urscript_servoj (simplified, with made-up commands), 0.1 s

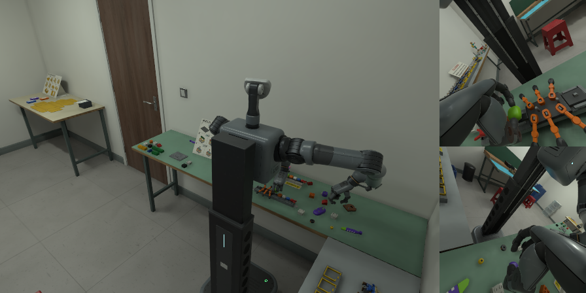R joints 34 95 -76 91 -49 73 41, 338 -397 924, -1 0 -100, -57 82 1, 14, tips 17 25 108, 26 67 109, 6 44 75, -13 40 66. L joints 46 23 -72 94 87 -87 -93, 341 -33 838, 0 1 -100, 98 22 0, 12, tips 17 -26 108, 25 -64 110, 6 -45 64, -14 -43 57. Torso joints 757. Base. Camera -986 -601 1889, 70 54 -46, 61 -79 0
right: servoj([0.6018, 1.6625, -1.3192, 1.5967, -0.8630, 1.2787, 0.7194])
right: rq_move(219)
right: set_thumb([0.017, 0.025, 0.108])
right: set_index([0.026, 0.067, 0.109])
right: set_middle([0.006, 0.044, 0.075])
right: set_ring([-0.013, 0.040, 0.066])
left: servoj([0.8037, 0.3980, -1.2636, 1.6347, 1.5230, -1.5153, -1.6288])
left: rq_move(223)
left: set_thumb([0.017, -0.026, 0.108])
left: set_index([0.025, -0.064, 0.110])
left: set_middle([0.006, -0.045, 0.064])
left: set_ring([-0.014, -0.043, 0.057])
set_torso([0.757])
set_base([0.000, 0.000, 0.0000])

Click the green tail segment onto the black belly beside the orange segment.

right: servoj([0.6015, 1.6618, -1.3193, 1.5955, -0.8625, 1.2794, 0.7186])
right: set_thumb([0.018, 0.025, 0.108])
left: servoj([0.7989, 0.4008, -1.2664, 1.6337, 1.5156, -1.5078, -1.6372])
left: rq_move(255)
left: set_thumb([0.019, -0.036, 0.104])
left: set_index([0.024, -0.053, 0.105])
left: set_ring([-0.013, -0.043, 0.057])
